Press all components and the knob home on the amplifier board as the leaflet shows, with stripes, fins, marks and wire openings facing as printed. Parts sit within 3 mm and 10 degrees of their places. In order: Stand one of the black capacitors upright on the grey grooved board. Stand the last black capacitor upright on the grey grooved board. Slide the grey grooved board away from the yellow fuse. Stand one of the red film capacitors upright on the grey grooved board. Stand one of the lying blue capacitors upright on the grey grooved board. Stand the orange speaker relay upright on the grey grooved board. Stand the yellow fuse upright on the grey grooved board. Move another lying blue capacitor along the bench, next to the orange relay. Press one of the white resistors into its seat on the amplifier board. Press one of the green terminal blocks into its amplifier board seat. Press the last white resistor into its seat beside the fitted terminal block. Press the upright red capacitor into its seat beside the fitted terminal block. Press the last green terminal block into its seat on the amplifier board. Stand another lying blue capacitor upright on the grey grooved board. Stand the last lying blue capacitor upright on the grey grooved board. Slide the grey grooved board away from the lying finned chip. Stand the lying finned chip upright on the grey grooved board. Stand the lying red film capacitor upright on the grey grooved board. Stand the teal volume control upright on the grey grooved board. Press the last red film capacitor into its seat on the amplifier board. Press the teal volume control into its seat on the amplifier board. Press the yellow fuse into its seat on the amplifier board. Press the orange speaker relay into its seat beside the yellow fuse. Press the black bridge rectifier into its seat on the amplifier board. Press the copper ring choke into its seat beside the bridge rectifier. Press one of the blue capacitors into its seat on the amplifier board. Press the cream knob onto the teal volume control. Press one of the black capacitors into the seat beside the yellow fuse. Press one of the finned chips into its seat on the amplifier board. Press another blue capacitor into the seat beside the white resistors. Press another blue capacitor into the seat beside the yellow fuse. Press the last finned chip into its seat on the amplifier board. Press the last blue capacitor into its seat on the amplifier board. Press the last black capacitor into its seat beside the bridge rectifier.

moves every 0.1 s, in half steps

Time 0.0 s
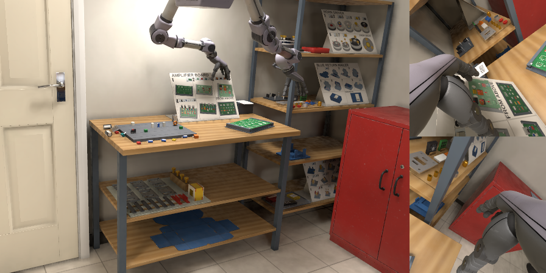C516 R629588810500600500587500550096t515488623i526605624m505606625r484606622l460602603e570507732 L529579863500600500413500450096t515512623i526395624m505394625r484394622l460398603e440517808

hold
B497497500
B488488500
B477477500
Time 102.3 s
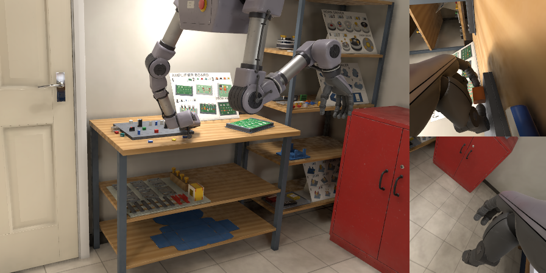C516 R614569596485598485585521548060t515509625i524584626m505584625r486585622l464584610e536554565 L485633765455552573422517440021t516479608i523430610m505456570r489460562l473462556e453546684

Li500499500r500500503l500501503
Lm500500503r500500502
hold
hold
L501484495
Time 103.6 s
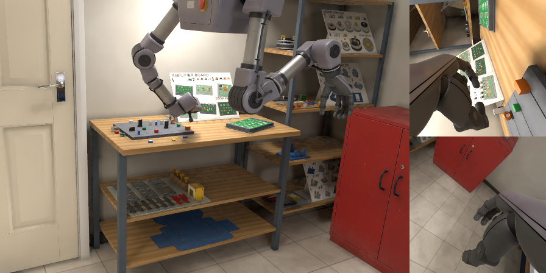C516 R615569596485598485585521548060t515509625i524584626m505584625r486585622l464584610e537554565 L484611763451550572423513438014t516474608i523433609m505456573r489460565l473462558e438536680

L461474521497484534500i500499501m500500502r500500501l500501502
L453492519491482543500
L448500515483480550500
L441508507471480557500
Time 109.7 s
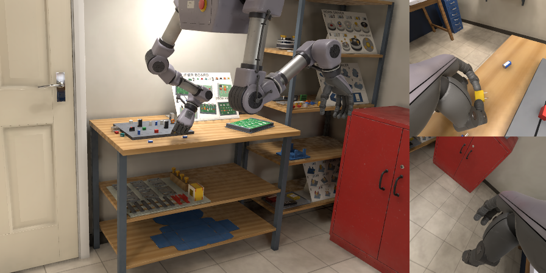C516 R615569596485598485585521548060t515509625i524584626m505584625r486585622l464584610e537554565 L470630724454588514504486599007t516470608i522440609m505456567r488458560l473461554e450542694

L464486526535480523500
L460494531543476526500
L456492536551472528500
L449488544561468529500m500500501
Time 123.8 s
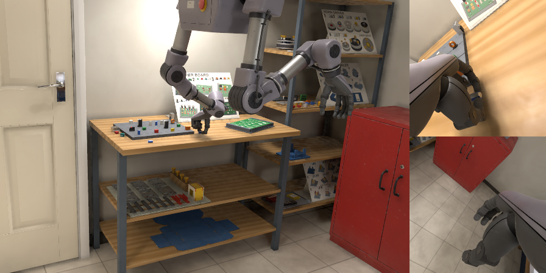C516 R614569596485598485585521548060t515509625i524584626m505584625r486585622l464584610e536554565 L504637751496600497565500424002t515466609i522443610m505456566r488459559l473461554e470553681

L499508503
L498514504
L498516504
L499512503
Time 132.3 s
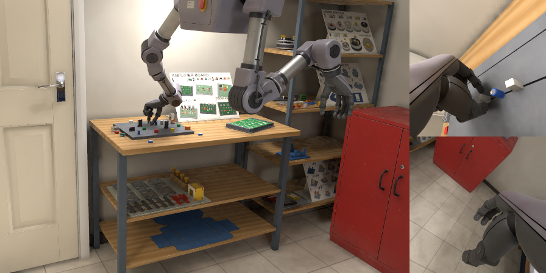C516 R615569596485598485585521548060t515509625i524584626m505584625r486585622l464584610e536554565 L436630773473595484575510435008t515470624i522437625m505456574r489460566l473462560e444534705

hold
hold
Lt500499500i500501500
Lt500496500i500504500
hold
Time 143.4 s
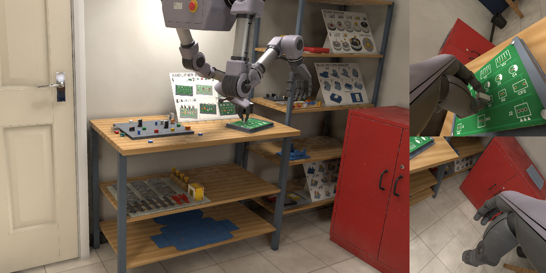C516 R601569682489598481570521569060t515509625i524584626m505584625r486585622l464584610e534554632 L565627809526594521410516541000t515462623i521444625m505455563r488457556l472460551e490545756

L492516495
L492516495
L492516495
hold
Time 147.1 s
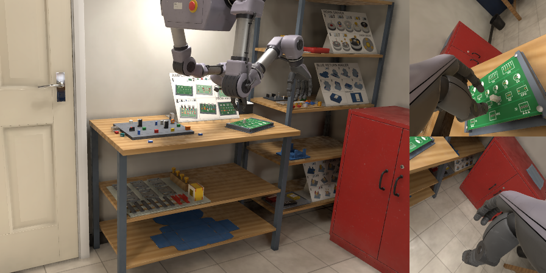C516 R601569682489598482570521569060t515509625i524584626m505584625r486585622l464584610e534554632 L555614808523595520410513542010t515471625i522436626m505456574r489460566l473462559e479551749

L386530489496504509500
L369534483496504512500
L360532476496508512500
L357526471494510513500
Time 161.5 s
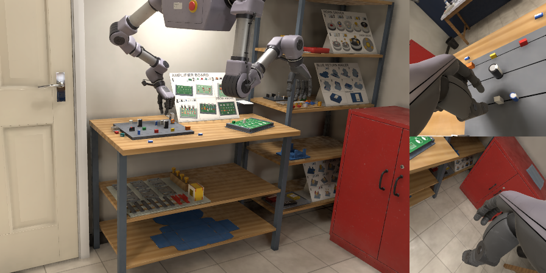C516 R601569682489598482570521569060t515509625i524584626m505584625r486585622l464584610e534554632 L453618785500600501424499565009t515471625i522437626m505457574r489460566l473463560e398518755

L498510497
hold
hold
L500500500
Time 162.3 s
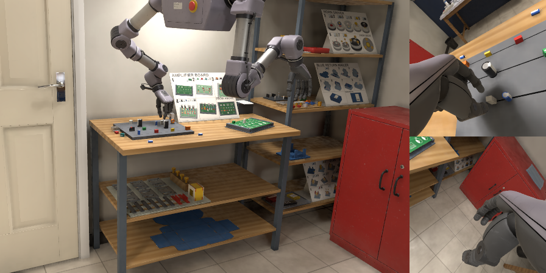C516 R601569682489598481570521569060t515509625i524584626m505584625r486585622l464584610e534554632 L451625783500600500424500565009t515471625i522437626m505457574r489460566l473463560e400523751

L494534490
L498526497
L499518498
L500510500
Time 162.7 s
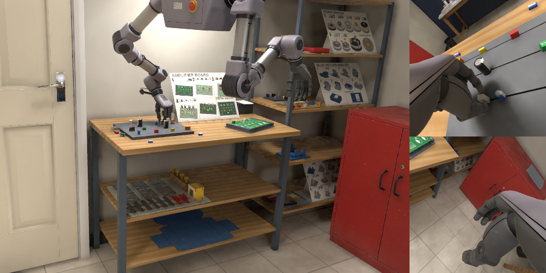C516 R601569682489598481570521569060t515509625i524584626m505584625r486585622l464584610e534554632 L451630782500600501424500565009t515471625i522437626m505457574r489460566l473463560e404528748

L500504500
L498502501
hold
hold
Lt500496500i500503500
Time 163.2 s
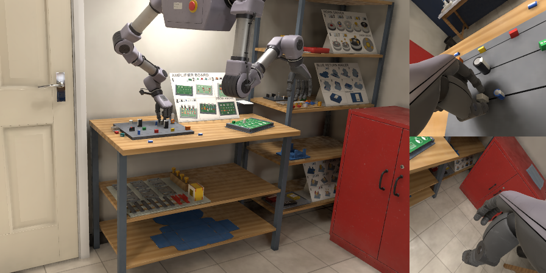C516 R601569682489598481570521569060t515509625i524584626m505584625r486585622l464584610e534554632 L451630782500600501424500565009t515471625i522437626m505457574r489460566l473463560e404528748

Lt500493500i499506500
Lt500493500i499507500
Lt500493499i499507499
Lt500494499i499507499
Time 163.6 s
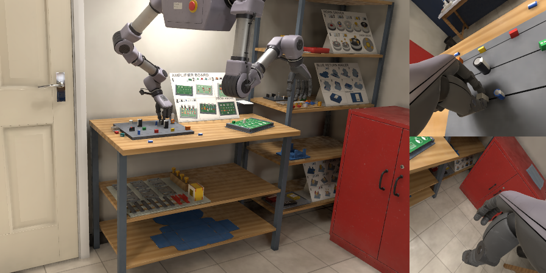C516 R601569682489598481570521569060t515509625i524584626m505584625r486585622l464584610e534554632 L451630782500600501424500565000t515464625i521443626m505457574r489460566l473463560e404528748

Lt501494498i500506498r500500499
Lt502487495i499513494m500500497r500500497l500500498
Lt503480492i498520491
Lt503479492i498520491m500500497r500500497l500500497
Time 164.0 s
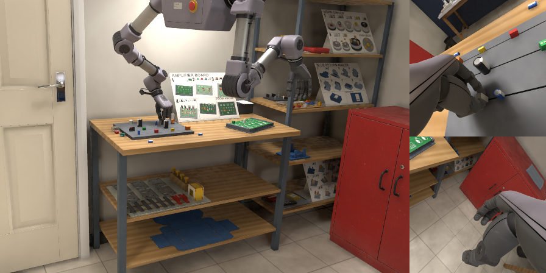C516 R601569682489598481570521569060t515509625i524584626m505584625r486585622l464584610e534554632 L451630782500600501424500565000t513462624i521445626m505457571r489460564l473463558e404528748

Lm500500497r500500497
Lt505481493m500500497r500500497l500500498
L501500502t506481493m500500497r500500497l500500498
Lt507481493m500500497r500500497l500500498
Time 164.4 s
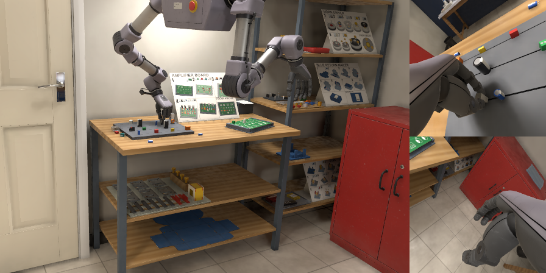C516 R601569682489598481570521569060t515509625i524584626m505584625r486585622l464584610e534554632 L451630782500600501424500565000t512462624i521445626m505456568r489460560l473463555e404528748

hold
Li498520491m500500497r500499497l500499498
hold
L499500503
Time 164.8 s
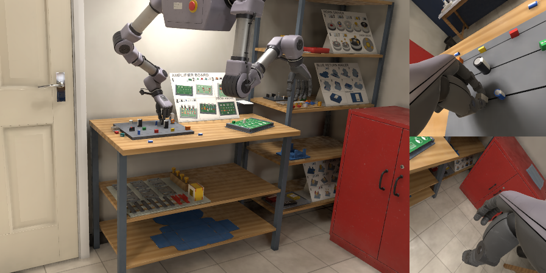C516 R601569682489598481570521569060t515509625i524584626m505584625r486585622l464584610e534554632 L451630782500600501424500565000t513462624i521445626m505456565r488459557l473462553e404528748

Lm500499498r500499499l500499498
hold
hold
L498492501
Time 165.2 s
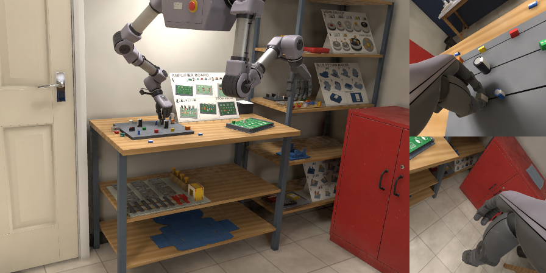C516 R601569682489598481570521569060t515509625i524584626m505584625r486585622l464584610e534554632 L451630782500600501424500565000t513462624i521445626m505455563r488458556l472461551e404528748

L500484500
L498476501
L500472500
L500466500t507480492i498520490r500499500l500499500
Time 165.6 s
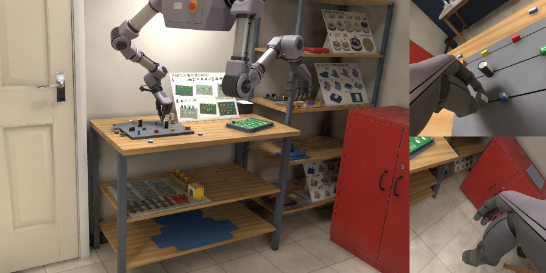C516 R601569682489598481570521569060t515509625i524584626m505584625r486585622l464584610e534554632 L451625782500600501424499565000t513462624i521445626m505455563r488458556l472461551e401524750

L501464502
L504458507502498499500
L515456514503494501500
L535464528504486500500
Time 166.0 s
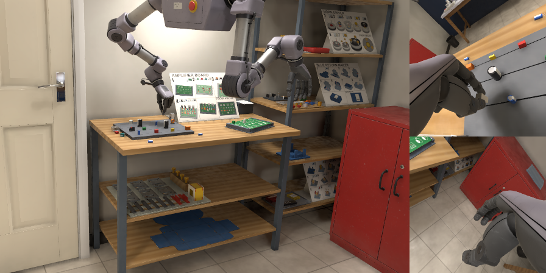C516 R601569682489598482570521569060t515509625i524584626m505584625r486585622l464584610e534554632 L453616784499600502422498563000t513462624i521445625m505455563r488457556l472460551e396515755

L560476541506480499500
L586488551506474499500
L609496554506470499500
L627502550503470498500
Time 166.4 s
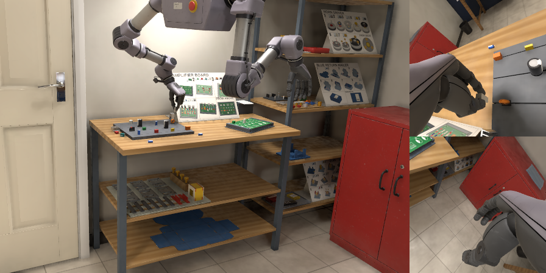C516 R601569682489598481570521569060t515509625i524584626m505584625r486585622l464584610e534554632 L471614796499600506411497546000t513462624i521445625m505455563r488457556l472460551e402523755

L642504543503472498500
L649504535501476497500t508480492
L654504527498478497500
L656502519496480498500
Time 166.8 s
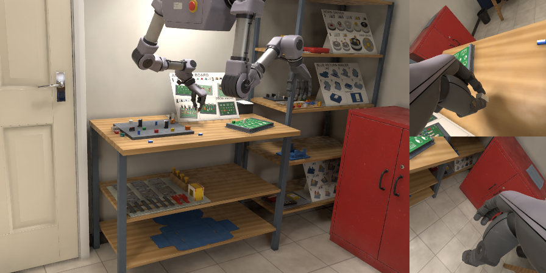C516 R601569682489598481570521569060t515509625i524584626m505584625r486585622l464584610e534554632 L498615803500600505405499532000t514462624i521445626m505455563r488457556l472460551e429545749

L652500512495484499500
L653496507495488499500
L651492503496490498500
L645490497497492499500
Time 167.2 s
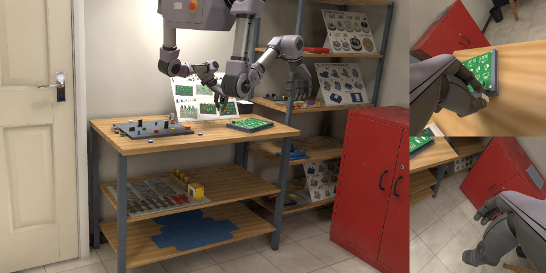C516 R601569682489598481570521569060t515509625i524584626m505584625r486585622l464584610e534554632 L530614805501600501403501522000t515462624i521445626m505455563r488457556l472460551e461552748

L633488493497494499500
L613490491499496498500
L588494492499496498500
L560504492
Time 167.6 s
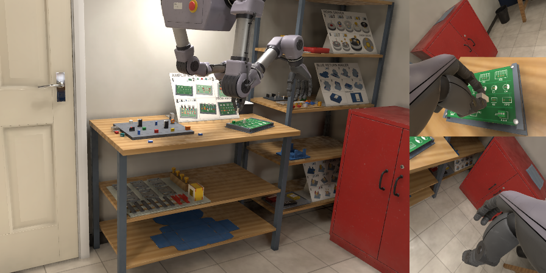C516 R601569682489598481570521569060t515509625i524584626m505584625r486585622l464584610e534554632 L556612804502600498402502518000t515463624i521445626m505455563r488457556l472460551e483550749

L539514495
L517520497500500500500
L504518500
L500510500
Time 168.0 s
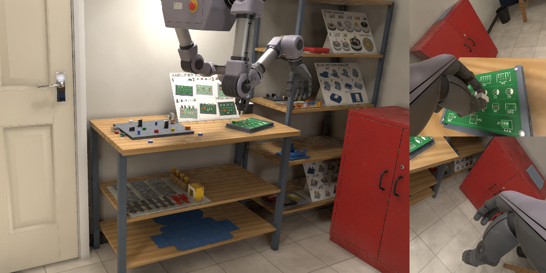C516 R601569682489598481570521569060t515509625i524584626m505584625r486585622l464584610e534554632 L560616803502600498402502518000t515463624i521445626m505455563r488457556l472460551e488548750

L498504501
hold
hold
L500502500502518496500
L502506499501534495500
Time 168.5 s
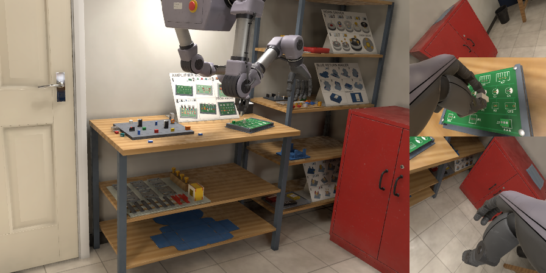C516 R601569682489598481570521569060t515509625i524584626m505584625r486585622l464584610e534554632 L559617803503600499403503523000t515463624i521445626m505455563r488457556l472460551e489548751

L501510502501526495500
L501518502t505480492
L499528498500502500500
L500532500
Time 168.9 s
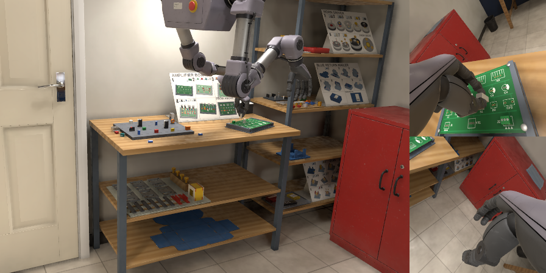C516 R601569682489598481570521569060t515509625i524584626m505584625r486585622l464584610e534554632 L560620803505600499406505534000t515463624i521445626m505455563r488457556l472460551e491545755

L501528502
L497526499
L499518498
L501512502
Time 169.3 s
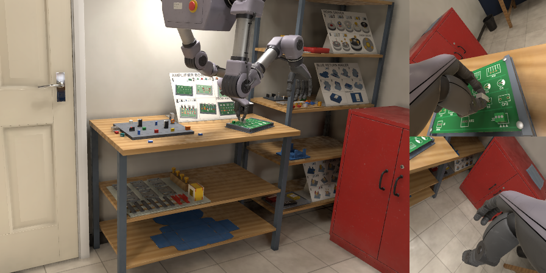C516 R601569682489598481570521569060t515509625i524584626m505584625r486585622l464584610e534554632 L560626803505600499406505534000t515462624i521445626m505455563r488457556l472460551e493544757

hold
L500504500
L499504498
L499506498
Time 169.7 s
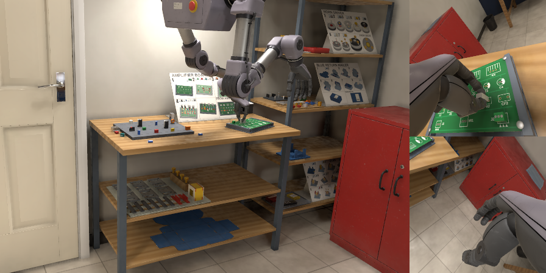C516 R601569682489598481570521569060t515509625i524584626m505584625r486585622l464584610e534554632 L560626803505600499406505534000t515462624i521445626m505455563r488457556l472460551e493543757

L497508499
L496508498
L496510498
L495512496
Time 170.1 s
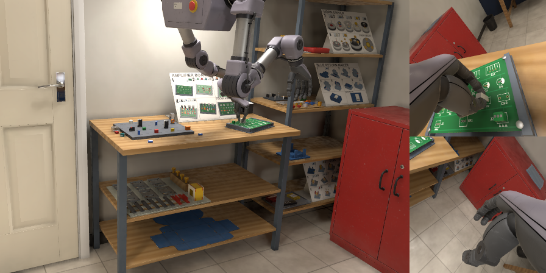C516 R601569682489598481570521569060t515509625i524584626m505584625r486585622l464584610e534554632 L560627803505600499406505534000t515462624i521445625m505455563r488457556l472460551e493543758

hold
hold
hold
L496510498t505478491i498522489
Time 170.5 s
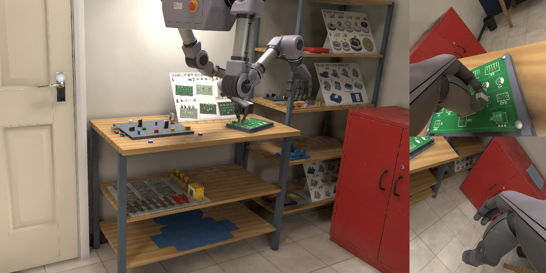C516 R601569682489598481570521569060t515509625i524584626m505584625r486585622l464584610e534554632 L560627803505600499406505534000t515462624i521445625m505455563r488457556l472460551e493543758

L493512497t505477490i498523488
L493514497i498524488
L492516495t506477490
L493514497
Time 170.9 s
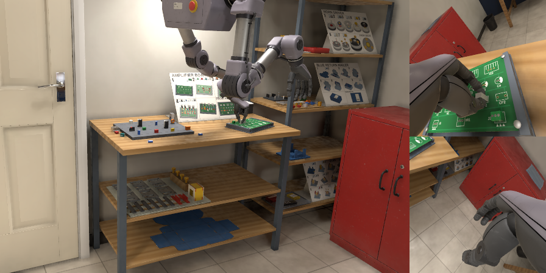C516 R601569682489598481570521569060t515509625i524584626m505584625r486585622l464584610e534554632 L560628803506600499406506534000t514462624i521444625m505455563r488457556l472460551e494543758

L492516495
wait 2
Lt503477490i498524488
L492514495
L496508498
L498500501t503483494i498518492
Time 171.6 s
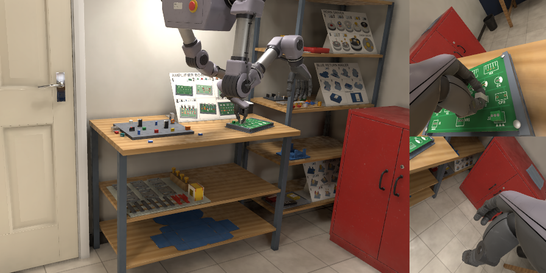C516 R601569682489598481570521569060t515509625i524584626m505584625r486585622l464584610e534554632 L560629803505600499406506534000t513461623i521444625m505455563r488457556l472460551e494543758

L501500502t501494498i499506498
Lt501500500i500499500
Lt501500500
Lt500501500
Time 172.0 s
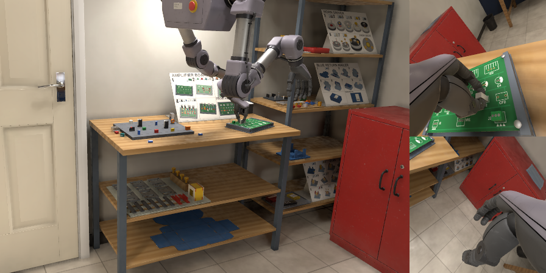C516 R601569682489598481570521569060t515509625i524584626m505584625r486585622l464584610e534554632 L560628803505600499406505534000t513463624i521443626m505455563r488457556l472460551e494543758

Li500500499
Lt500503500i500498500
Lt500504500i500496500
hold
Lm500501504r500501503l500501503
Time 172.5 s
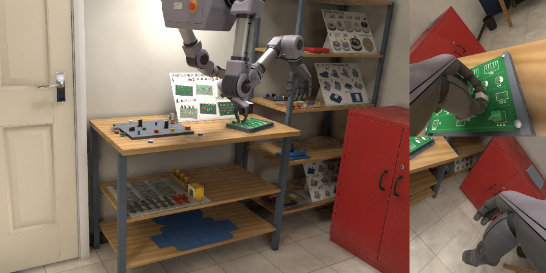C516 R601569682489598481570521569060t515509625i524584626m505584625r486585622l464584610e534554632 L560629803505600499406505534005t513467624i522439626m505455563r488457556l472460551e494542758

Lt501501500m500500506r500503506l500501504
Lm500500506r500503507l500501504
Lt501501500m500500506r500501506l500501504
Lm500501505r500500504l500501504
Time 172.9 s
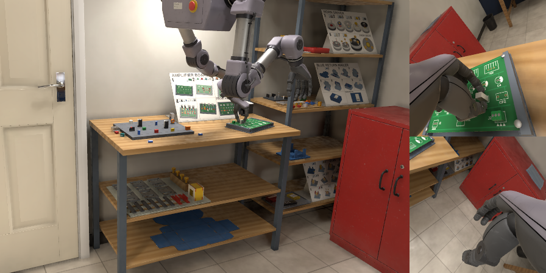C516 R601569682489598481570521569060t515509625i524584626m505584625r486585622l464584610e534554632 L560629803505600499406505534006t514468624i522438626m505456570r489460563l473461556e494542758

hold
Lt501502500i500499500m500500502l500501502
L500492500r500500501
L500482500
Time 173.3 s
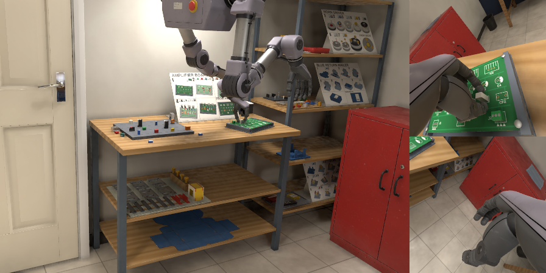C516 R601569682489598481570521569060t515509625i524584626m505584625r486585622l464584610e534554632 L560628803505600499406505534008t515470624i522437626m505457574r489460566l473463559e494543758

L499472498
L500462500
L500458500
L498456501
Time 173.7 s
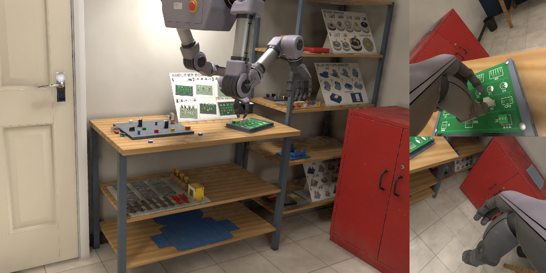C516 R601569682489598481570521569060t515509625i524584626m505584625r486585622l464584610e534554632 L560621803505600499406505534009t515470624i522437626m505456574r489460566l473463559e491545755

L485458502
L465462504
L444484508503500501500
L428510508504498502500
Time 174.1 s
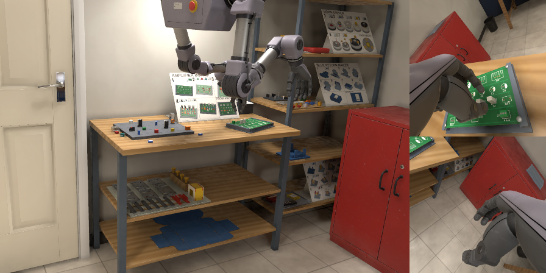C516 R601569682489598482570521569060t515509625i524584626m505584625r486585622l464584610e534554632 L553613804505600500406505534009t515470624i522437626m505456574r489460566l473463559e483549752

L406530510505498501500
L391538509507500503500
L372540504507504503500
L363536500509506504500
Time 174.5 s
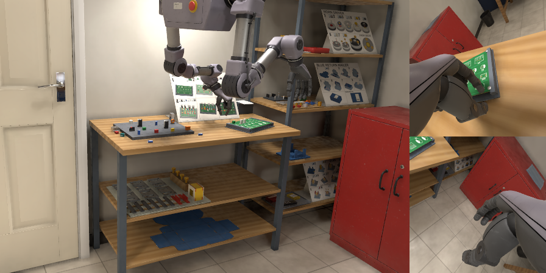C516 R601569682489598482570521569060t515509625i524584626m505584625r486585622l464584610e534554632 L531620805503600505406501535009t515470624i522437626m505456574r489460566l473463559e465552750

L353530495510508506500
L353522488510510506500
L355510479508514505500
L355502472508518505500
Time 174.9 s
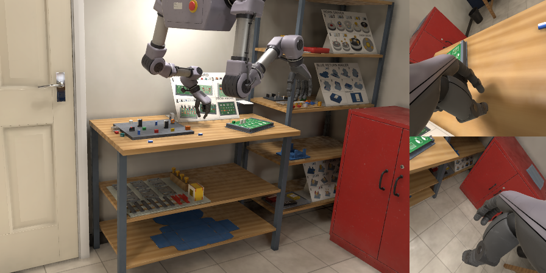C516 R601569682489598482570521569060t515509625i524584626m505584625r486585622l464584610e534554632 L501625802500599512409495541009t515470624i522437626m505456574r489460566l473463559e438549747

L358492461506522506500
L365482450503526505500
L372470434499532505500
L383464421493536504500
